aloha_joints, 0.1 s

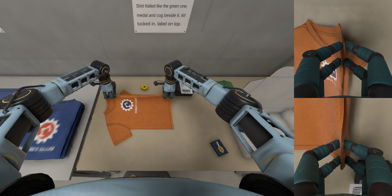R joints 62 17 -73 56 63 -82 37, 571 -128 76, 0 0 -100, 100 0 0, 0, tips 19 -10 129, 19 7 128, -19 9 129, -19 -8 128. L joints 67 32 -82 62 -106 77 31, 571 229 76, 0 0 -100, 100 0 0, 2, tips 19 11 129, 19 -7 128, -19 -9 129, -19 8 128. Torso joints 780. Base. Head 0 54. Camera 128 1 670, 58 0 -81, 0 -100 0
[1.165, 0.553, -1.432, 1.083, -1.846, 1.335, 0.539, 0.02, 0.019, 0.011, 0.129, 0.019, -0.007, 0.128, -0.019, -0.009, 0.129, -0.019, 0.008, 0.128, 1.088, 0.292, -1.266, 0.979, 1.104, -1.433, 0.649, 0.00, 0.019, -0.010, 0.129, 0.019, 0.007, 0.128, -0.019, 0.009, 0.129, -0.019, -0.008, 0.128, 0.780, 0.000, 0.000, 0.000, 0.000, 0.949]

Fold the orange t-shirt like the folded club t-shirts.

[1.205, 0.585, -1.417, 1.145, -1.832, 1.390, 0.560, 0.00, 0.019, -0.008, 0.119, 0.019, 0.020, 0.110, -0.019, 0.021, 0.109, -0.019, -0.021, 0.109, 1.131, 0.324, -1.266, 1.047, 1.134, -1.486, 0.677, 0.00, 0.019, 0.009, 0.119, 0.019, -0.020, 0.110, -0.019, -0.021, 0.109, -0.019, 0.021, 0.109, 0.780, 0.000, 0.000, 0.000, 0.000, 0.949]
